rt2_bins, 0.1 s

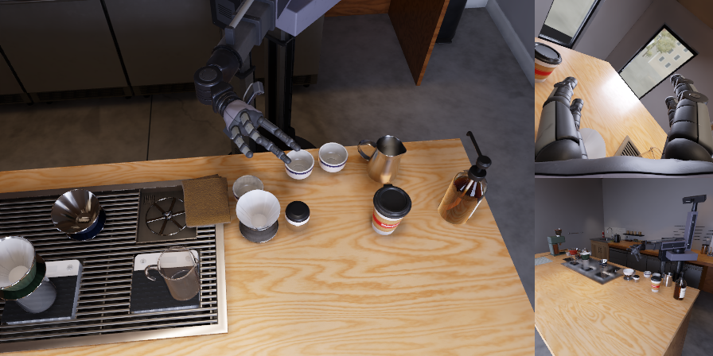R 495 -665 258, 98 -22 -1, -15 -69 71, 126, tips 18 -74 147, 18 74 147, -18 74 147, -18 -74 147. Camera 902 -1165 1052, -38 44 -81, 77 64 0

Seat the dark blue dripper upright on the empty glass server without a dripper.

0 113 113 125 138 128 121 0 128 128 128 128 128 128 128 128 128 128 128 128
